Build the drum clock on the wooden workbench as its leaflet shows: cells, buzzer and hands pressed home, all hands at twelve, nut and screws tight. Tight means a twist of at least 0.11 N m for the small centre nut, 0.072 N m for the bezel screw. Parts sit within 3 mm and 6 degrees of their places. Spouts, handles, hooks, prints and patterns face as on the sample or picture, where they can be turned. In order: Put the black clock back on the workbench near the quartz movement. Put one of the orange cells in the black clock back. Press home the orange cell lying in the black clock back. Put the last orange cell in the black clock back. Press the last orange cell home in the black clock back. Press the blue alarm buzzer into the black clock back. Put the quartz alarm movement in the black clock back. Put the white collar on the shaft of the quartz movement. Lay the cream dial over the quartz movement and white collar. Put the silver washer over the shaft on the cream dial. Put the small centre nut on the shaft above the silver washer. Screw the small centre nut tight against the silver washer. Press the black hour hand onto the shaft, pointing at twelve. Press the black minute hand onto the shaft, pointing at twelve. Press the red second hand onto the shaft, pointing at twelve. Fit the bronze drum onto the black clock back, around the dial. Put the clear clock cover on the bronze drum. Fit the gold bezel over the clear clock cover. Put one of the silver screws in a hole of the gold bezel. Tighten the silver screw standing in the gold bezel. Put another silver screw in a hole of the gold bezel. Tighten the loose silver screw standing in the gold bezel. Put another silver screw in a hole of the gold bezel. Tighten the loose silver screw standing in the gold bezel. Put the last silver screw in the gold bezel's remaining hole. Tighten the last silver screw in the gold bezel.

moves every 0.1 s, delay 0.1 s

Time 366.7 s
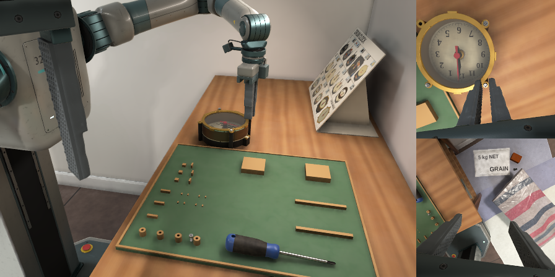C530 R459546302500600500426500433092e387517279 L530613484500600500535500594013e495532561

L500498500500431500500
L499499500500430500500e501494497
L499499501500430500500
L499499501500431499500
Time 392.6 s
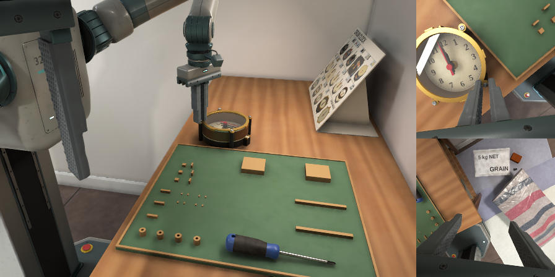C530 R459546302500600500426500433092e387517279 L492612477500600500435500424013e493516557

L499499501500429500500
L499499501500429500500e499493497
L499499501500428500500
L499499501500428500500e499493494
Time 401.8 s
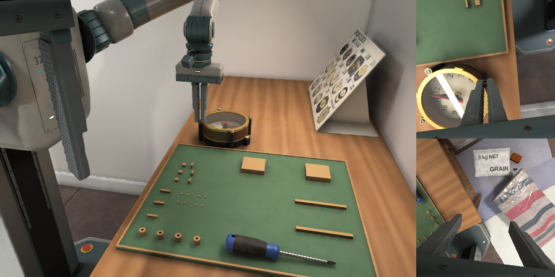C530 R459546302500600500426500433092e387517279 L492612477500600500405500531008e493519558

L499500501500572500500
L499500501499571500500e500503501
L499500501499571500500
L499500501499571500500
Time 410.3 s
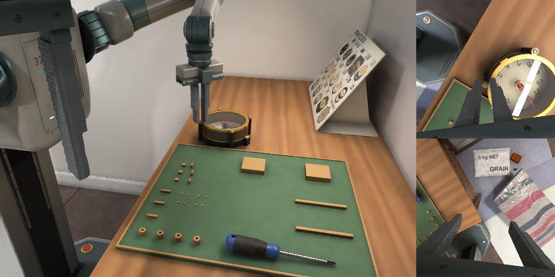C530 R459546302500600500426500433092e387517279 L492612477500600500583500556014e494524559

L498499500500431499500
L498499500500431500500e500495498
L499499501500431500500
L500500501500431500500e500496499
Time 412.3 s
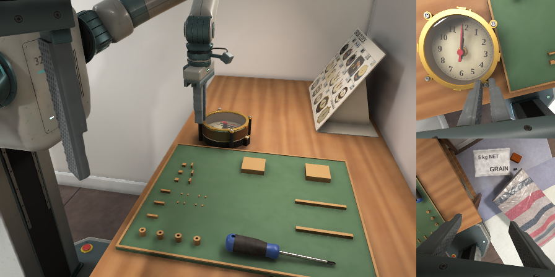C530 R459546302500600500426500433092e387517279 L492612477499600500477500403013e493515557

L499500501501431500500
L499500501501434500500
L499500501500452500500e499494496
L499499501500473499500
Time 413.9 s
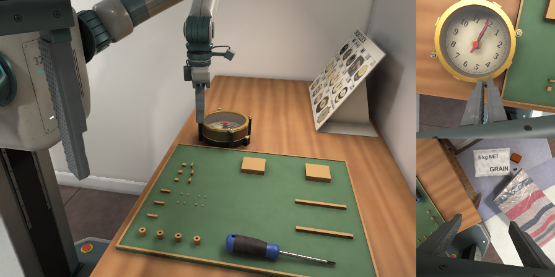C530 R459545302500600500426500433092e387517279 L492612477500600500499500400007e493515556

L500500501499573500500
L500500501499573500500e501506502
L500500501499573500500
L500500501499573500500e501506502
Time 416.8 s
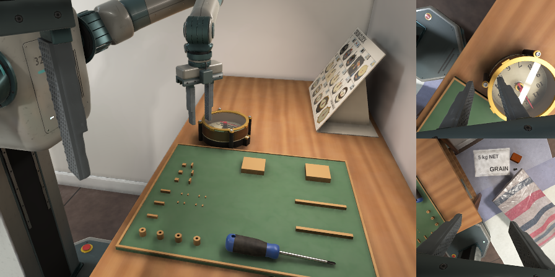C530 R459546302500600500426500433092e387517279 L492613477500600500584500554045e494524559

L500497501
L500493501
L499483501
L498470501
L494456502e487476505
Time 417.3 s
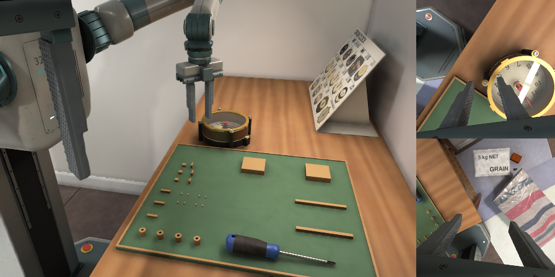C530 R459546302500600500426500433092e387517279 L492610477500600500584500554045e494523559

L490445503e483470506
L485442504e481468507
L483445505e481472507
L484456505e484478506
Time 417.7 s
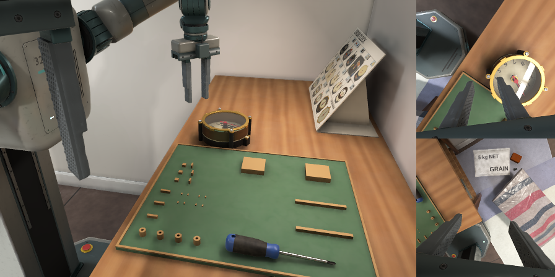C530 R459545302500600500426500433092e387517279 L489593477500600500584500554045e488514561

L487468504
L491480503
hold
hold
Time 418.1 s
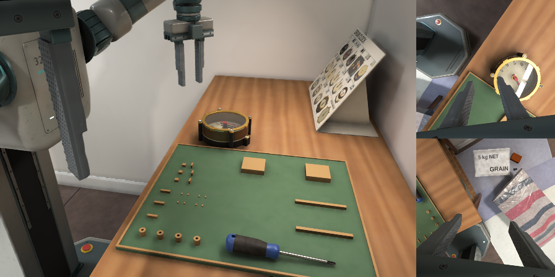C530 R459546302500600500426500433092e387517279 L485582478500600500584500554045e484508563

hold
hold
hold
hold
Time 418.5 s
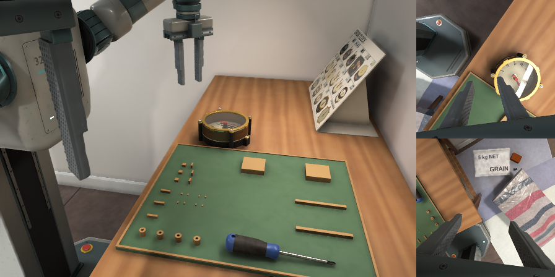C530 R459546302500600500426500433092e387517279 L485582479500600500584500554045e483507563

hold
hold
hold
hold
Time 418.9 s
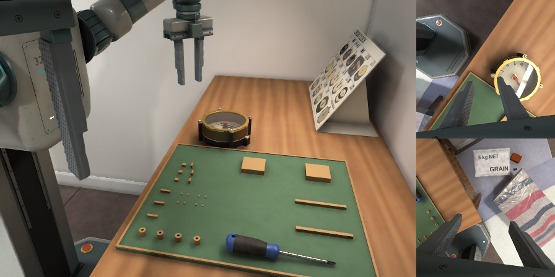C530 R459546302500600500426500433092e387517279 L485582479500600500584500554045e483507563

done
